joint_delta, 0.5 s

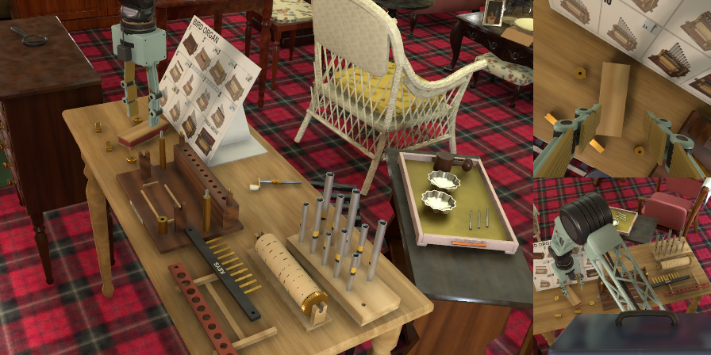R joints -26 47 101 -1 33 5, 741 341 874, -1 -2 -100, 38 -92 1, 73. Torso joints 154. Camera 295 -1013 1648, 44 69 -57, 86 -50 7

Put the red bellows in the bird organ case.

R488519482509487495500
